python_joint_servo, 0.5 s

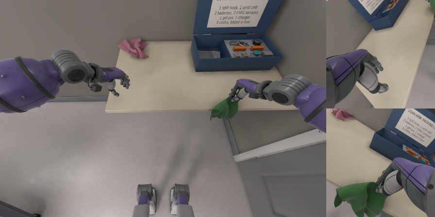R joints 54 74 -52 107 48 -38 44, 489 -325 813, 2 12 -99, 100 3 2, 1, tips 13 36 125, 22 51 126, 4 52 126, -13 49 123. L joints 79 60 -69 111 59 -49 17, 503 185 853, 0 0 -100, -82 58 0, 40, tips 15 -19 125, 21 -74 125, 4 -74 125, -13 -74 122. Torso joints 422. Base. Head 0 60. Camera 156 0 1286, 50 0 -87, 0 -100 0
right.servo_j([0.949, 1.283, -0.900, 1.874, 0.829, -0.667, 0.768])
right.gripper.move(0.001)
right.move_thumb(0.013, 0.036, 0.125)
right.move_index(0.022, 0.051, 0.126)
right.move_middle(0.004, 0.052, 0.126)
right.move_ring(-0.013, 0.049, 0.123)
left.servo_j([1.386, 1.055, -1.208, 1.931, 1.033, -0.853, 0.291])
left.gripper.move(0.040)
left.move_thumb(0.015, -0.019, 0.125)
left.move_index(0.021, -0.074, 0.125)
left.move_middle(0.004, -0.074, 0.125)
left.move_ring(-0.013, -0.074, 0.122)
torso.move(0.422)
base.move(0.000, 0.000, 0.000)
head.move(-0.001, 1.049)

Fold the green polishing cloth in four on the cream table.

right.servo_j([1.041, 1.157, -0.906, 1.742, 0.857, -0.752, 0.654])
right.gripper.move(0.000)
right.move_thumb(0.017, 0.058, 0.117)
right.move_index(0.020, 0.040, 0.121)
right.move_middle(0.005, 0.045, 0.122)
right.move_ring(-0.012, 0.047, 0.122)
left.move_index(0.021, -0.074, 0.126)
left.move_middle(0.004, -0.074, 0.126)
left.move_ring(-0.012, -0.074, 0.122)
